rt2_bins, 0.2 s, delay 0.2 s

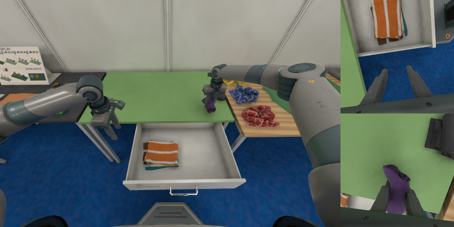R 756 -266 854, 0 0 -100, 11 -99 0, 31. L 476 264 953, 1 0 -100, -100 -2 -1, 51. Base. Head 0 48. Camera 136 1 1469, 67 0 -75, 0 -100 0

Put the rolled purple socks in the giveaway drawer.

0 105 128 133 128 128 128 195 128 128 128 128 128 128 154 128 128 128 128 128
